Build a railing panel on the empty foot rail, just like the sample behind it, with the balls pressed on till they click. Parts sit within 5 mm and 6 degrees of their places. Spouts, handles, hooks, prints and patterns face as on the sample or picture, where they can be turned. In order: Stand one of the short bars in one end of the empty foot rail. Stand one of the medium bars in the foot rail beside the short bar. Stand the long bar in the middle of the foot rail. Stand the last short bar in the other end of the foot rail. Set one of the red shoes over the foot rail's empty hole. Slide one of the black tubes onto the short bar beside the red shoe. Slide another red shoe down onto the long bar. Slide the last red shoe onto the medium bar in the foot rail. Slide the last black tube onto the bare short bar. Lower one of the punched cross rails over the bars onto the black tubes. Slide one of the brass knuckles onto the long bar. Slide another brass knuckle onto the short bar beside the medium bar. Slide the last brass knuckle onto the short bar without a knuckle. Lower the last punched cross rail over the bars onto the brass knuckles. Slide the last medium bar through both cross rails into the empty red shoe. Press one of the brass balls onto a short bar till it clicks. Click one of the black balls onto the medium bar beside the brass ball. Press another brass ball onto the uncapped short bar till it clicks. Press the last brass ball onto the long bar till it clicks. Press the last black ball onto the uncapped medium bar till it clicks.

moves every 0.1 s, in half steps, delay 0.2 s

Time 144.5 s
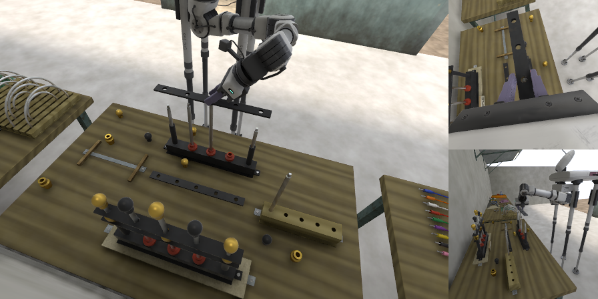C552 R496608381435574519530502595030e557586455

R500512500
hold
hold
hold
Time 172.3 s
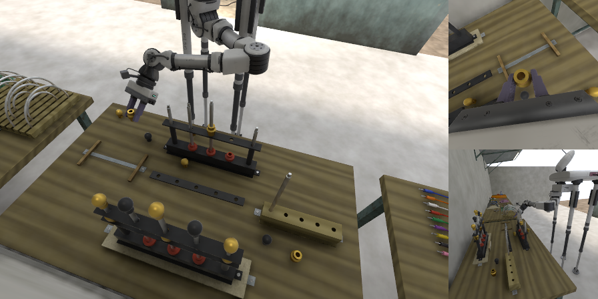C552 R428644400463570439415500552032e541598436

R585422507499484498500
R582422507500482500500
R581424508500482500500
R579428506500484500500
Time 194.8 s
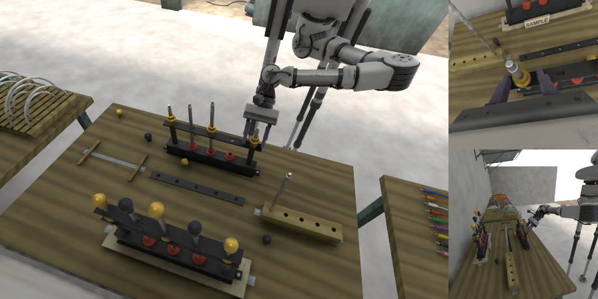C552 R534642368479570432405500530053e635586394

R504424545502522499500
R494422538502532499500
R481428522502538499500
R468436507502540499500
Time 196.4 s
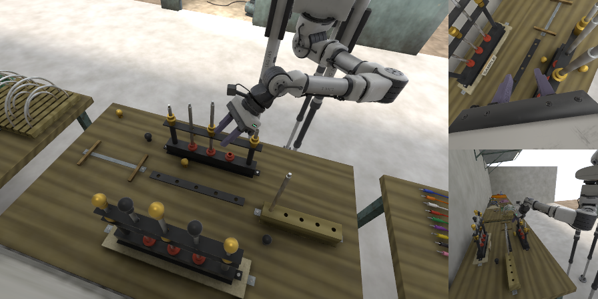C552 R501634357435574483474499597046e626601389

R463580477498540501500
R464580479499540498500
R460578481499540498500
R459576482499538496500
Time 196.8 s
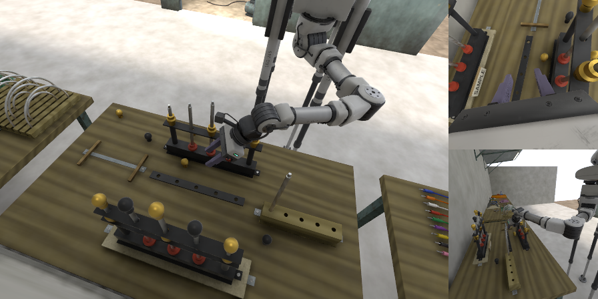C552 R493651352433574502502500600046e615615386

R463568484499532496500
R470554489498526497500
R481536494499516498500
R491520497
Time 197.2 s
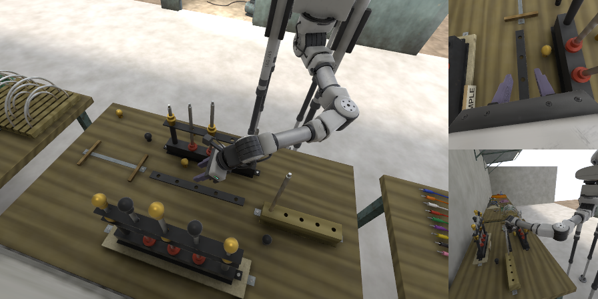C552 R485665348437576517526499597046e599623385

R498508497499502498500
hold
R500498500498500501500
hold
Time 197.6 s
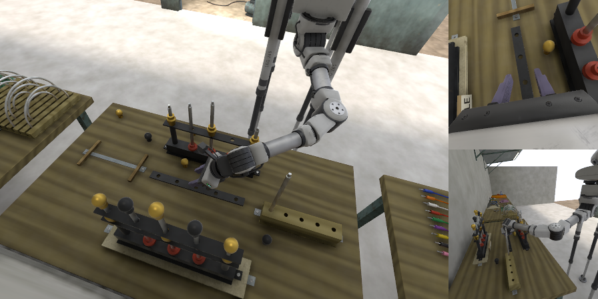C552 R484668348438576520530499596046e596624385

hold
hold
R499508498
R499518498
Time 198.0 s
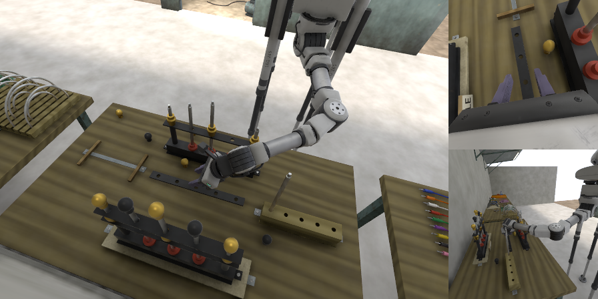C552 R484668348438576519529500596046e597624385

R499536498
R499548498499498498500
R497554499
R497550499
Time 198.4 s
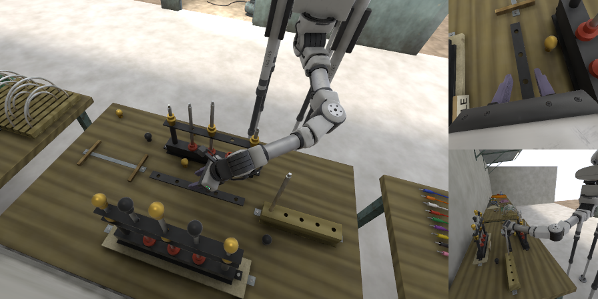C552 R483676348438576518529500596046e596627386

R500538500
R500526500
R500512500
hold
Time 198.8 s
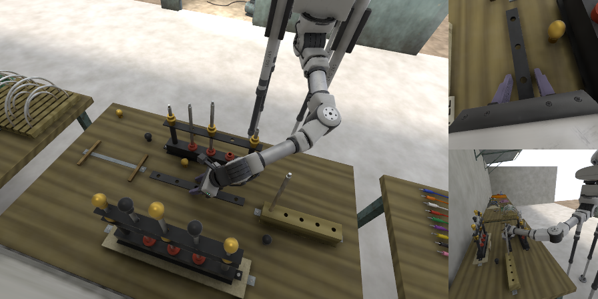C552 R483682347438576518528501596045e594631387

hold
R500506500499500498460
R500502500499500498460
R500502500500500500460
hold
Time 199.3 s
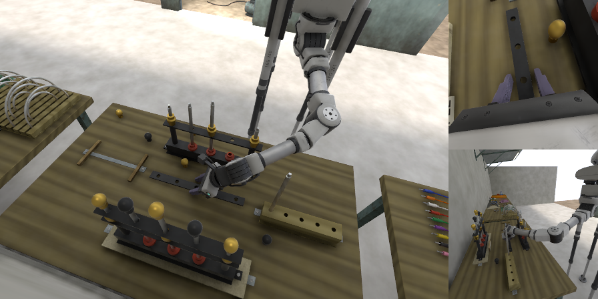C552 R483682347438576518528501596046e595631387

hold
R500502500499500498467
hold
hold
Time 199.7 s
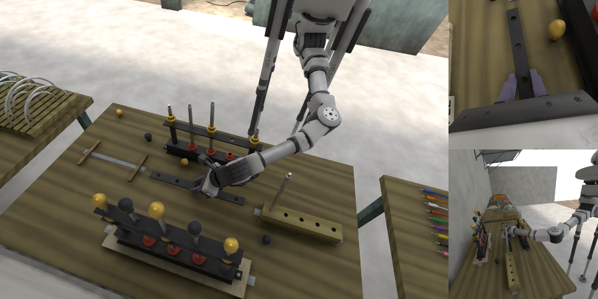C552 R483682347437576518528501596030e595631387

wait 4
R498490501
R498474501
R501444504
R504420509
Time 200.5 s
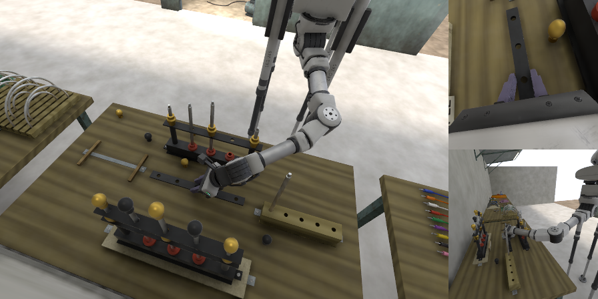C552 R483681348438577518528501596030e595630386

R507402517
R509394523
R508392526501502502500
R509394528
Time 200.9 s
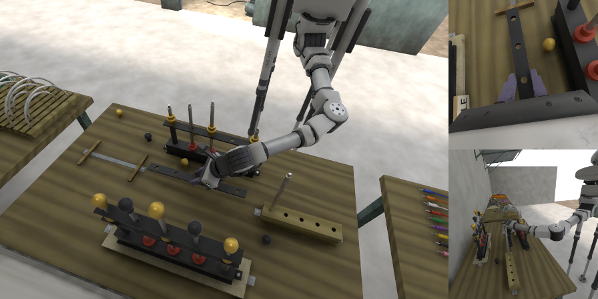C552 R484662351438577517528501596030e599621384

R508394526
R508396526
R507394524
R506394523
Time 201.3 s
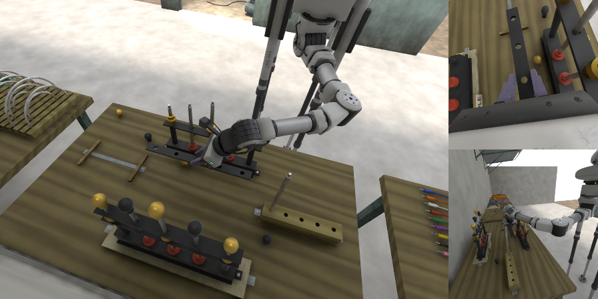C552 R486641357438576518529501596030e603610383

R506394523
R507394522
R507396522
R506400520
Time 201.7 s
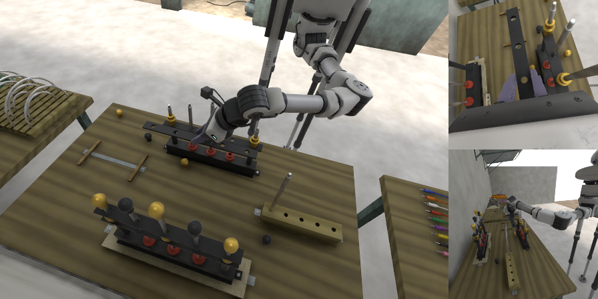C552 R487622361438576519529501596030e604599384

R505418521
R505440518
R505468514
R504490509
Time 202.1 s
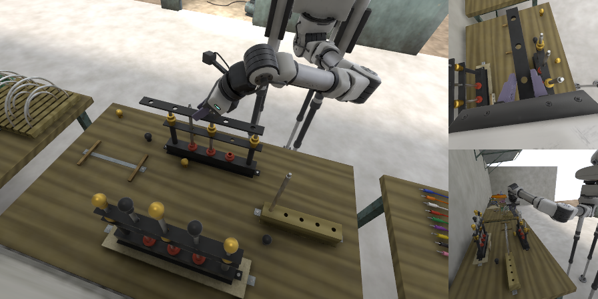C552 R488602366438576519530501596030e604590385

R503500505
hold
hold
hold
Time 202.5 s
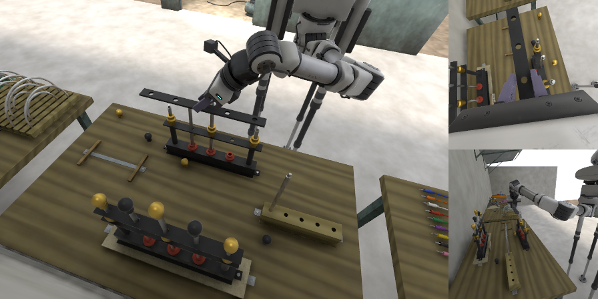C552 R489601367438576519530501595030e605589385

hold
R506498508
R511500519
R520502537
R528502551
R528504556500502500500
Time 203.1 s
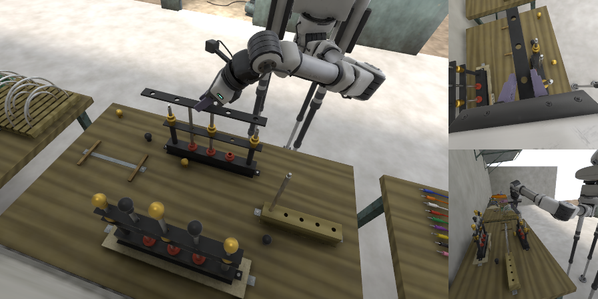C552 R491602371438576519529501596030e608590385

R527506550
R518512534
R509514516
R503516505
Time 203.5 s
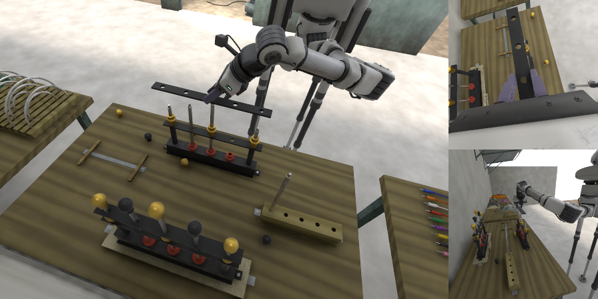C552 R496604381438576519530501595030e616590386

R501514502
R502514499499500503500
R502514499
R502514499
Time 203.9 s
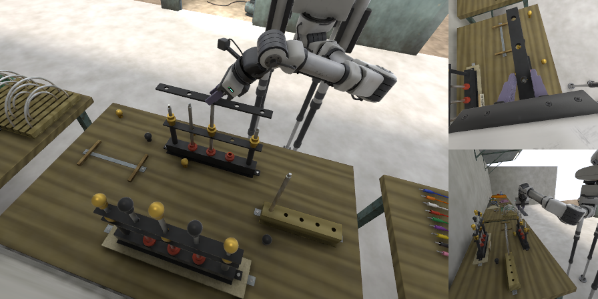C552 R496607382438576519530501595030e617593386

R501512502
R501506502
hold
hold
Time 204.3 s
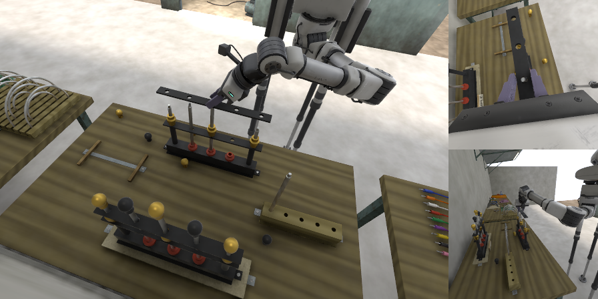C552 R497611381438576519530501595030e618594386

R499506498
R499518498
R499530498
R500536500
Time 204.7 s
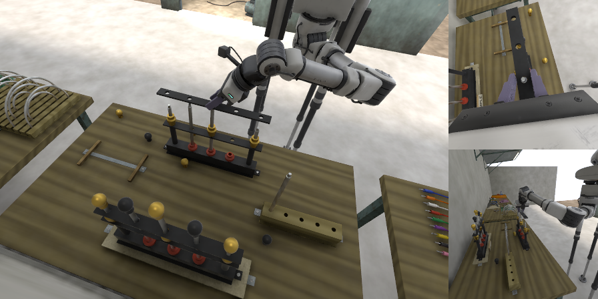C552 R496612381438576519530501595030e618596386

R501540502
R501538502
R500534500
R500526500
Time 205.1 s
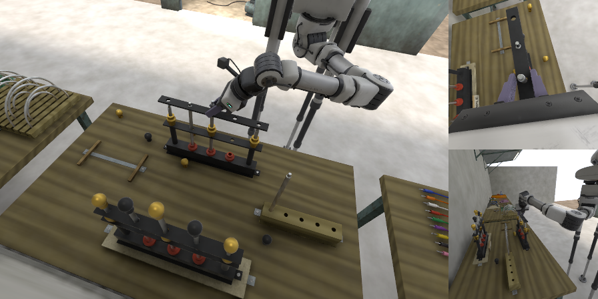C552 R496622381438576519530501595030e619600386

hold
R501502502
hold
hold
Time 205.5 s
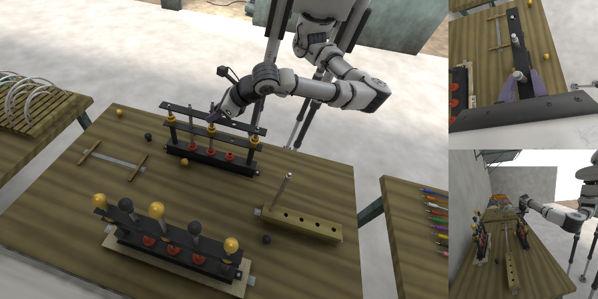C552 R496625381438576519530501595030e619602386

R502508499
R502518499
R499526498
R496524501
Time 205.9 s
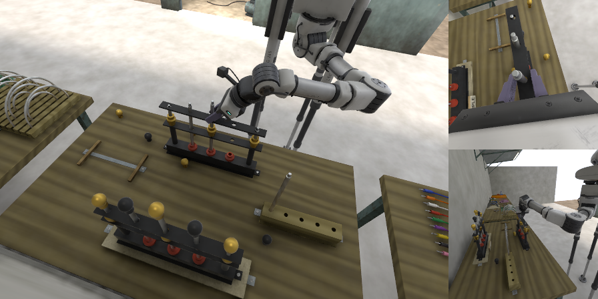C552 R496628381437576519530501595030e619603386

R494520502
R494516502
R496508501
hold
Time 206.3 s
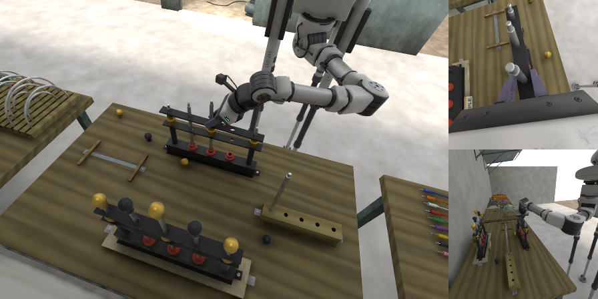C552 R495632381438576519530501595030e619605386

hold
R503502501
R504506499
R503506501
hold
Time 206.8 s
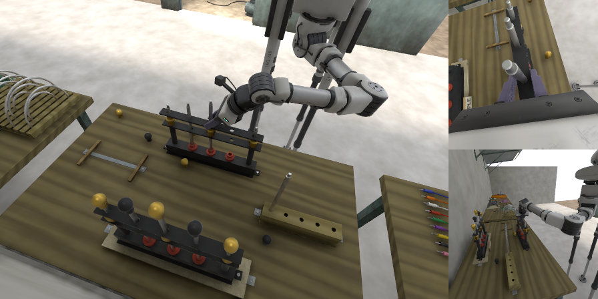C552 R495633381438576519530501595030e619606386

hold
R502500499
R500500500499500498515
hold
R500498500
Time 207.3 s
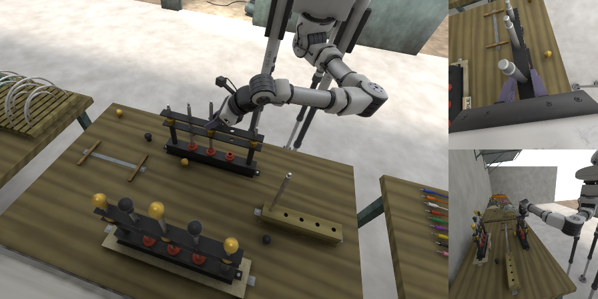C552 R495633381438576519530501595030e619606386

hold
hold
hold
hold
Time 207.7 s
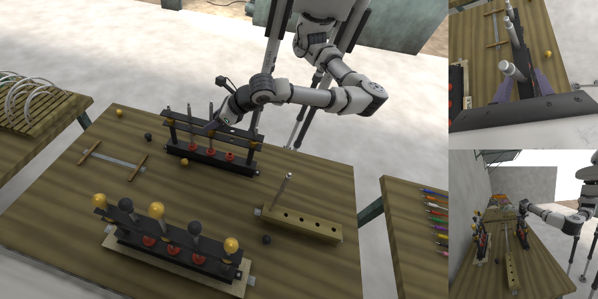C552 R495633381438576518530502595045e619606386

hold
R506490498
R515474494500500500487
R528454491501498502500
R538442484500494500500
R548452474500482500500
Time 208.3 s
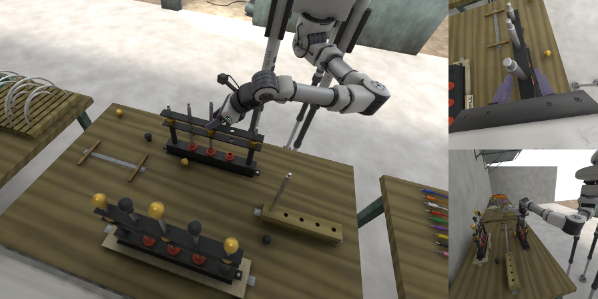C552 R499626380437576518529501596042e621604387

R554470465500472500500
R555486457500464500500
R553492454500462500500
R553498454500460500500
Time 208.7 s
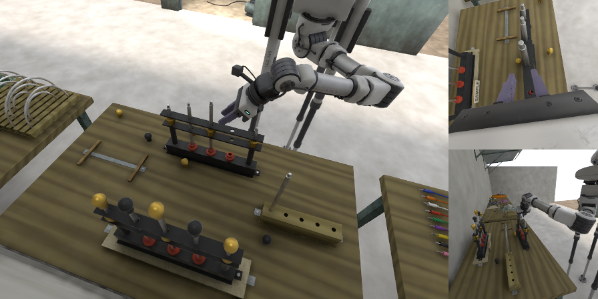C552 R510620372435576504508502600032e632598391

R550500453501460502500
R549500454501460502500
R548500453498460501500
R546502454498460501500
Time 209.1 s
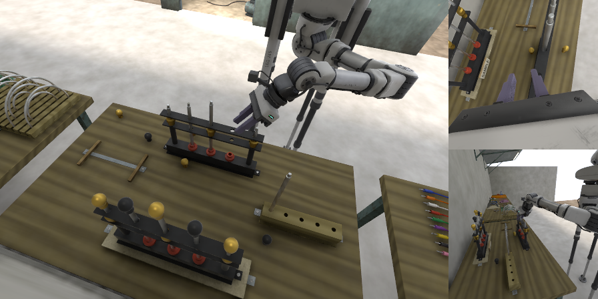C552 R520620363435575488483501599032e642595397

R546502454499460503500
R547502456499460503500
R549502454498460501500
R547502456498460501500e520486518
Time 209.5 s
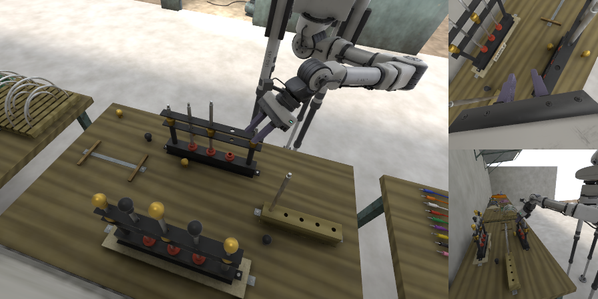C552 R531621353441574468452501588032e648590402

R545502457497460502500e516488516
R547502458497460502500
R545502459498460501500
R542502462498460501500
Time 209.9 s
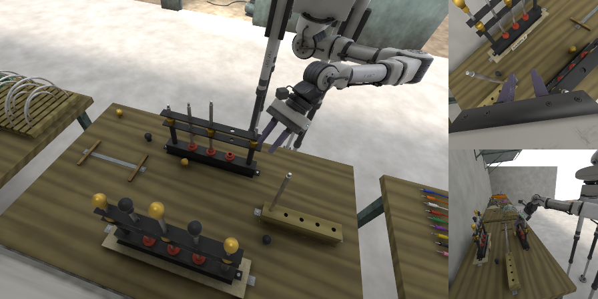C552 R540621344452573451429501570032e652587406

R539502461497460502500
R537502462496460501500
R532502466497462499500
R526504467498466501500
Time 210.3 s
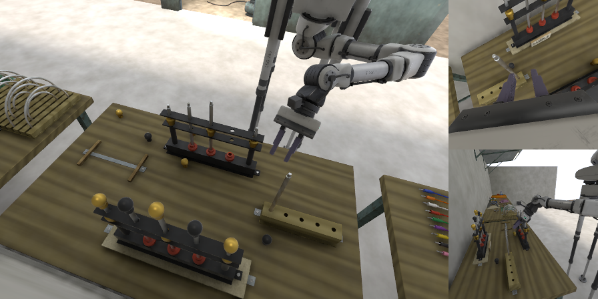C552 R548622336468571438412501547032e651583406

R518506470498470501500
R510506476497480499500
R503506483497490499500
R502504492500496500500
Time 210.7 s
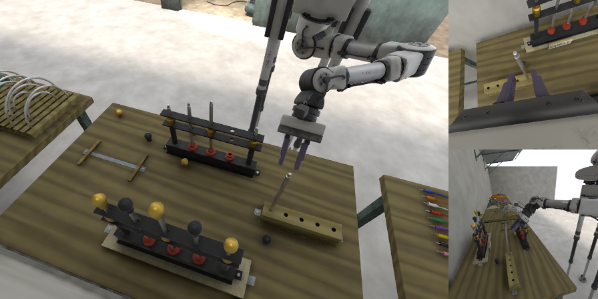C552 R552623330479570432405501531032e648582404

hold
hold
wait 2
R496506491
R494512480
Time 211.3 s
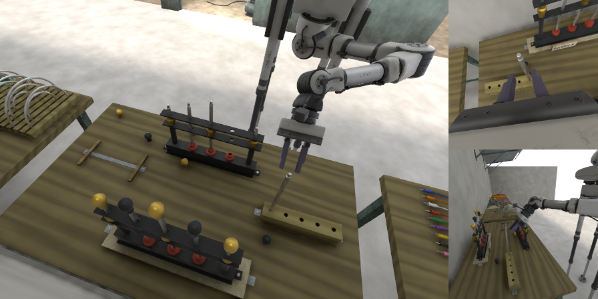C552 R552623329480571432405501530032e647582404

R489522466498500501500
R485528457
R486526461
R489518474501500502500
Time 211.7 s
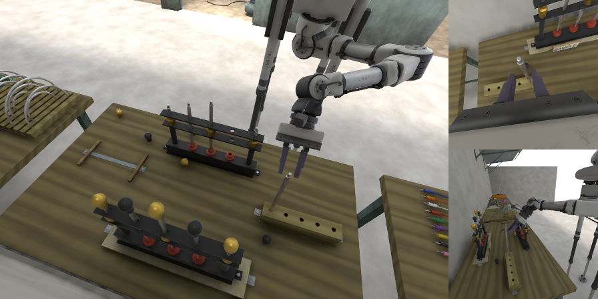C552 R550626324479570432405501530032e644585400

R497508488
R499502496
hold
R500500500500500500467
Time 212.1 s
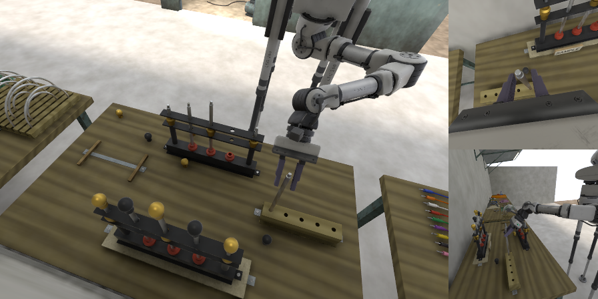C552 R549629319479570432404500530032e642587399

hold
hold
hold
hold
hold
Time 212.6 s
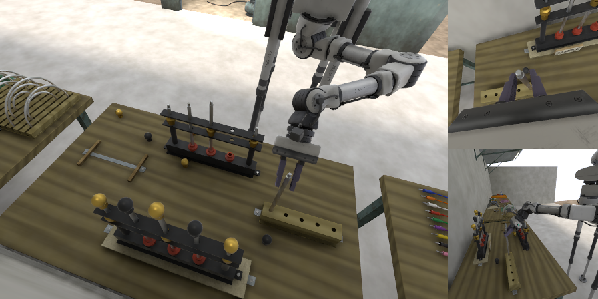C552 R549629319479570432404500530012e642587399

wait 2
R500490500
R500480500
R500460500
R500446500e497466507
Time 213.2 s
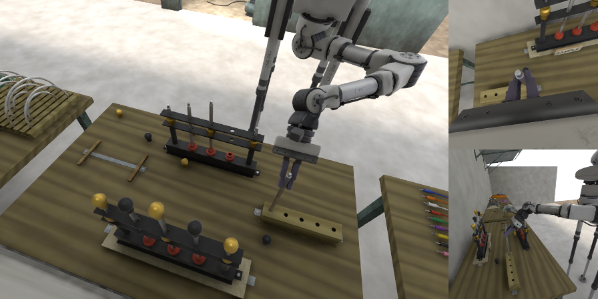C552 R549628319479570432404500530012e642586399

R500440500
R500448500
R500464500
R500480500
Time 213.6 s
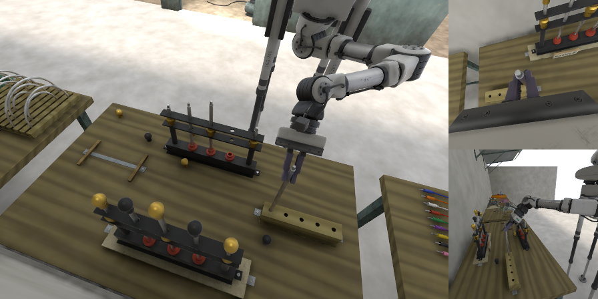C552 R548617319479570432405500530012e641580400

hold
hold
hold
R501490509
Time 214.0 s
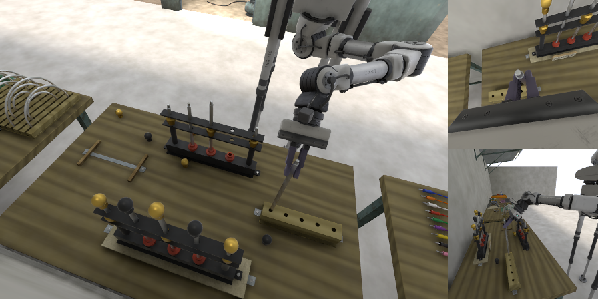C552 R548614319479570432405500530012e641579400

R504476519
R505454535500504500500
R506436552500508500500
R504422563500512500500
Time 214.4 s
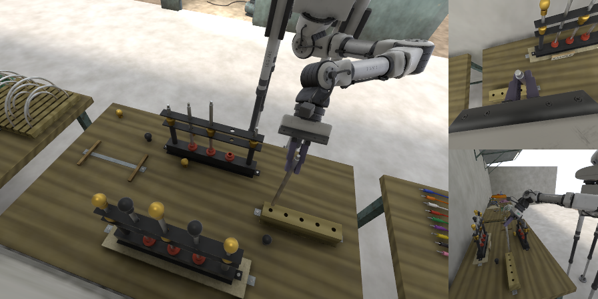C552 R549608325478570433405500531012e643577402

R501416569500516500500
R499418576500518500500e524500520
R495422581502516499500e518506512
R490430584503508498500e503490508
